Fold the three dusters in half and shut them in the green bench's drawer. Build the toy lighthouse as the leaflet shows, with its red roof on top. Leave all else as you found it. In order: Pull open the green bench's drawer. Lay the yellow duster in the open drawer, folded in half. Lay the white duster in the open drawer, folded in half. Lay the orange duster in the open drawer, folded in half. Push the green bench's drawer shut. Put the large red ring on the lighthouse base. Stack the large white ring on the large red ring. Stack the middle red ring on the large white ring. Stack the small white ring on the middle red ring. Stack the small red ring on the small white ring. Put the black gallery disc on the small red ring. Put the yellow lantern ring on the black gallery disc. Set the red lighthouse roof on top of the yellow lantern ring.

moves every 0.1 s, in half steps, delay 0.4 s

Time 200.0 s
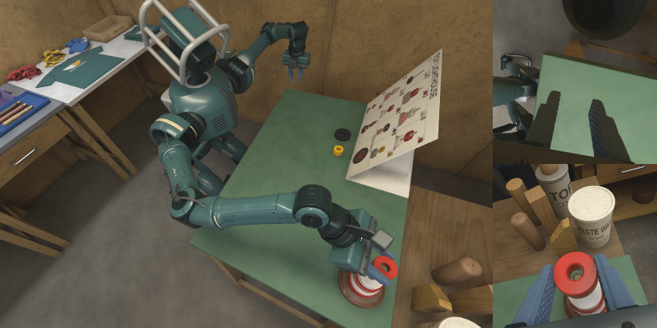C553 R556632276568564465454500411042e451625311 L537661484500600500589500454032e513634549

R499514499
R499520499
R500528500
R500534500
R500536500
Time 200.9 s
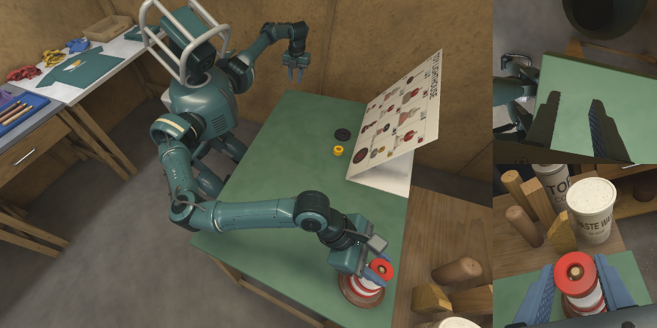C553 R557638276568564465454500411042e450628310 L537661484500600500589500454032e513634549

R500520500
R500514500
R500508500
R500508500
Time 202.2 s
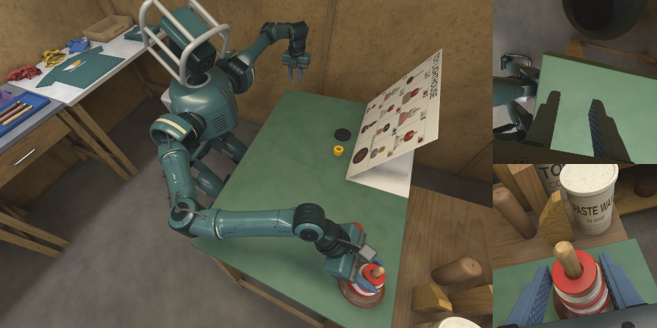C553 R557651276568564465454500411056e447634309 L537661484500600500589500454032e513634549

hold
R487498506500500500522
R474496515e467494489
R463496519
R465496523
R469498528500498500500
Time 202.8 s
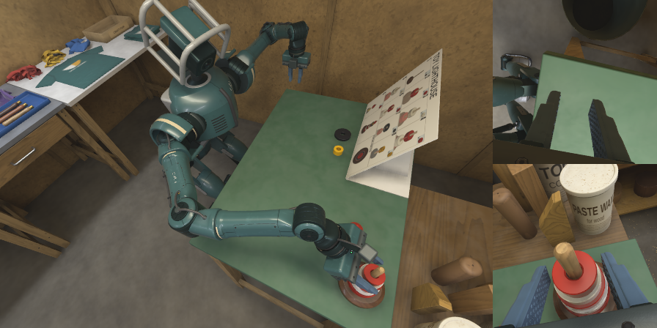C553 R557650276568564465454500411056e447634309 L537661484500600500589500454032e513634549

R474498534
R481502541500496500500
R490504549500494500500
R499504557501492501500
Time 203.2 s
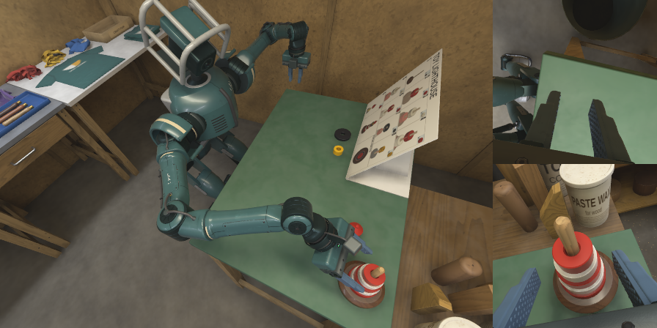C553 R550650280568564465454500411078e440633306 L537661484500600500589500454032e513634549

R506506564501490501500
R510508571500488500500
R511508573500488500500
R511508576500490500500
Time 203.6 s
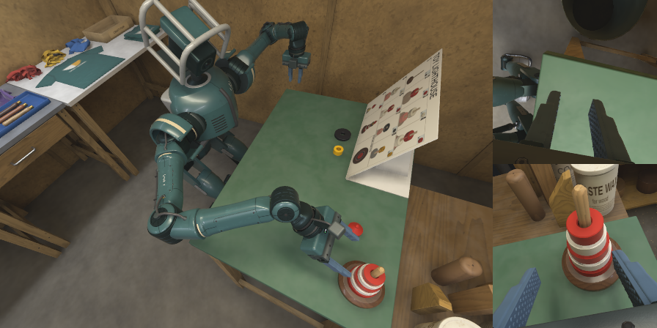C553 R546650287569564466456500410078e435634305 L537661484500600500589500454032e513634549

R511508579500490500500e514494504
R512510580500488500500
R513508582500488500500
R513510584501488501500
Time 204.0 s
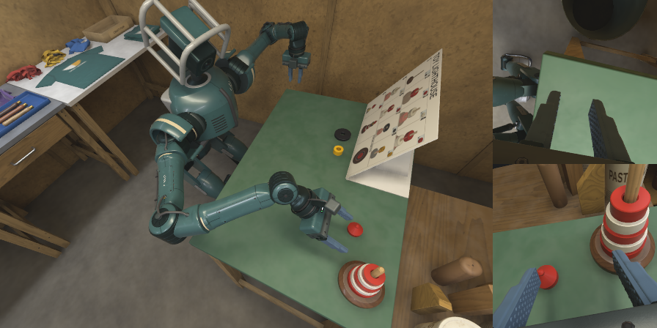C553 R547651302572564472464500407078e436634305 L537661484500600500589500454032e513634549

R512508586500488500500
R512508586500488500500
R512508586500488500500
R512510586500488500500e537492515
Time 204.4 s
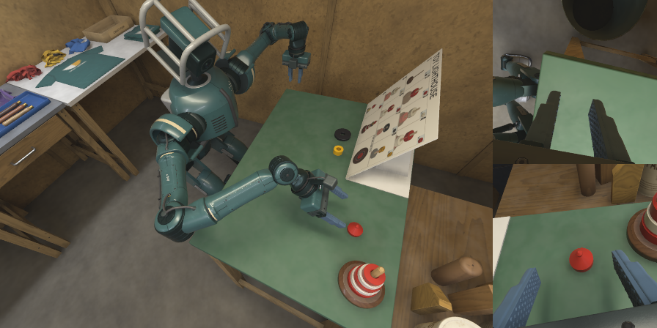C553 R550653319574564478471500404078e440634306 L537661484500600500589500454032e513634549

R512510586500488500500e539492517
R513508587500486500500
R515510586500486500500
R518510583500488500500
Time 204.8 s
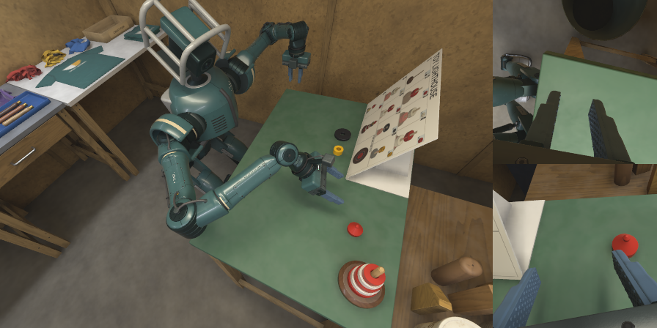C553 R552654335575564483478500402078e447634309 L537661484500600500589500454032e513634549

R519510582500488500500
R521510578500488500500
R524510575500488500500
R527510572500486500500e542496532
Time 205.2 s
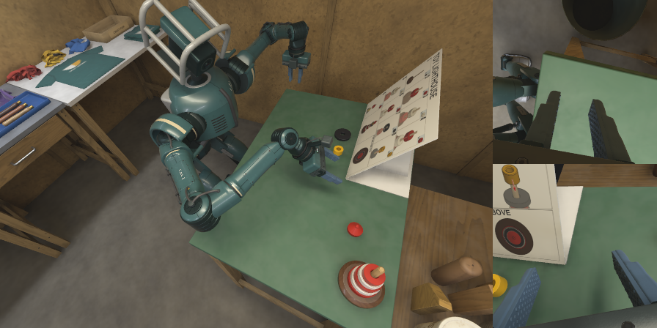C553 R555657356576564491489500401078e456633313 L537661484500600500589500454032e513634549

R525510571500486500500
R523510568500488500500
R521508566501490499500
R522510561501490499500
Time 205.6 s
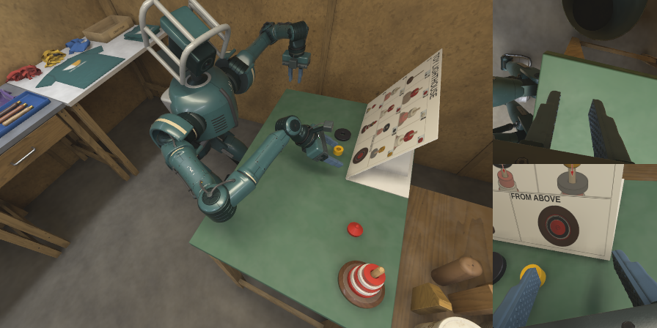C553 R559659372577564497497499400078e466634319 L537661484500600500589500454032e513634549

R521508559500490500500
R519508555500490500500
R518506554500490500500
R516508548500492500500
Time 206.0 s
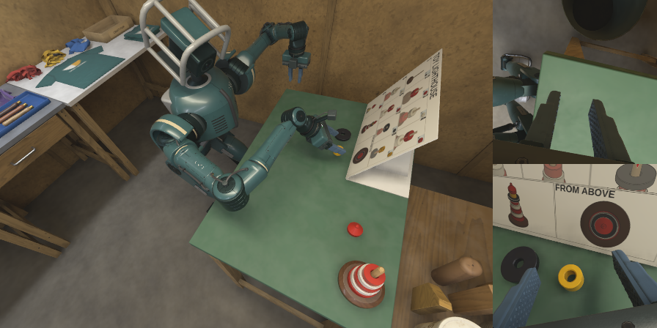C553 R564661387577564504506500400078e475634326 L537661484500600500589500454032e513634549

R514506546500492500500
R515506541500492500500
R512504535500494500500
R506504522
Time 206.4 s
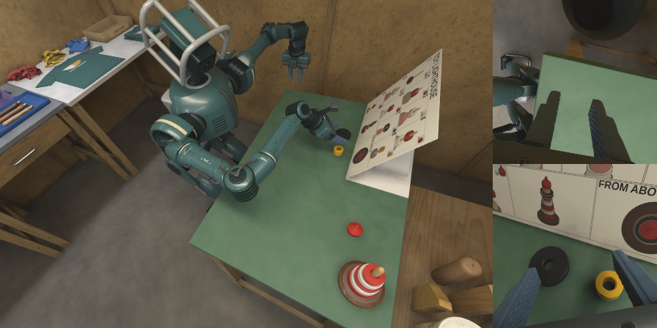C553 R568663399576564510513500401078e481635334 L537661484500600500589500454032e513634549

hold
hold
hold
hold
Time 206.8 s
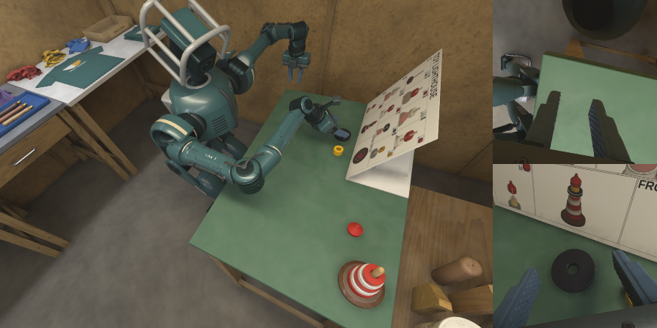C553 R571664408575564514518500402078e485636340 L537661484500600500589500454032e513634549

R506506500
R510514502
R511520504
R514524504e505508506
R514526504e505510506
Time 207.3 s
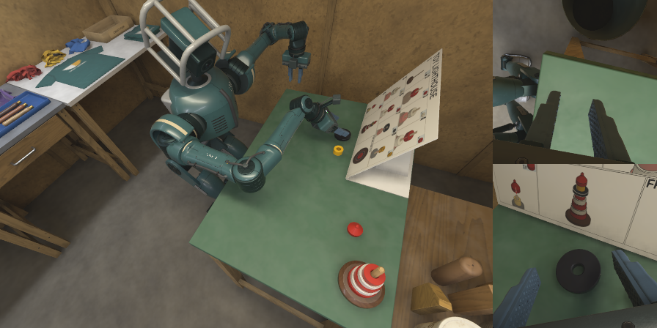C553 R572664409575564514518500402078e486636340 L537661484500600500589500454032e513634549

R514528504e504512507
R513532502e502516506
R510526502
R504522502
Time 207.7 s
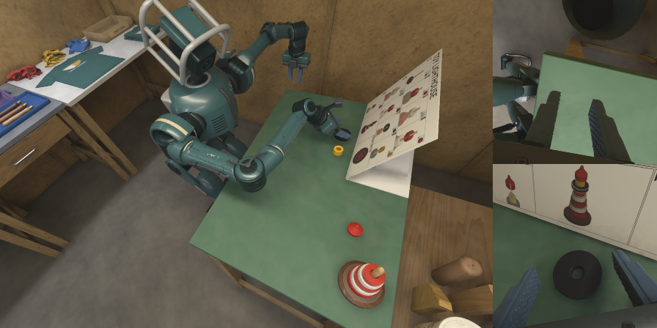C553 R574668409575565514518500402078e487638342 L537661484500600500589500454032e513634549

R504520502
hold
hold
hold
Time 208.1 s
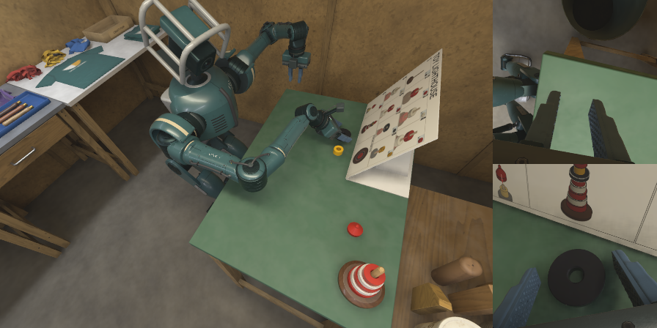C553 R576674410575564514518500402078e488641343 L537661484500600500589500454032e513634549

R500502500500500500493
hold
R500502497500500500493
R500502497
R500500497500500500493
